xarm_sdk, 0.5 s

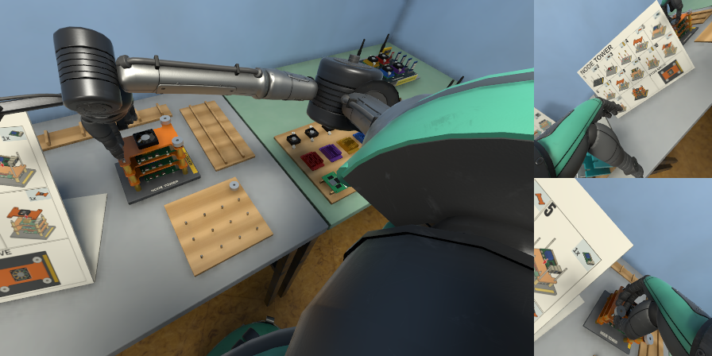R 508 -122 143, 3 -1 -100, 98 -21 3, 14, tips 15 31 124, 24 60 125, 6 59 125, -10 42 56, -22 42 51. L 383 372 213, 0 0 -100, -88 48 0, 96, tips 15 12 123, 21 -106 124, 4 -106 125, -13 -107 122, -28 -104 102. Base. Head -46 46. Camera 111 -57 484, 39 -50 -78, -71 -70 9
right.set_servo_cartesian([507.8, -122.4, 143.0, 178.3, 0.1, 78.1])
right.set_gripper_position(124)
right.move_thumb(14.8, 30.5, 123.7)
right.move_index(23.6, 59.8, 125.1)
right.move_middle(5.7, 59.2, 124.8)
right.move_ring(-10.0, 42.1, 56.2)
right.move_little(-21.9, 42.1, 50.8)
left.set_servo_cartesian([383.2, 371.7, 213.2, 179.8, 0.0, -118.4])
left.set_gripper_position(850)
left.move_thumb(15.1, 12.0, 123.1)
left.move_index(21.1, -105.7, 124.2)
left.move_middle(4.0, -106.2, 125.3)
left.move_ring(-12.5, -106.9, 121.5)
left.move_little(-28.1, -104.4, 102.2)
base.move(0.0, 0.0, 0.0)
head.move(-45.8, 46.1)

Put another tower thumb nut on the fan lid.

right.set_servo_cartesian([508.5, -123.7, 129.0, 178.3, 0.2, 78.4])
right.set_gripper_position(4)
right.move_thumb(15.8, 40.9, 120.5)
right.move_index(22.6, 54.0, 123.2)
right.move_middle(5.6, 54.7, 122.9)
right.move_ring(-10.4, 41.6, 56.9)
right.move_little(-21.5, 42.1, 50.7)
left.set_servo_cartesian([383.2, 371.5, 213.2, 179.8, 0.0, -118.4])
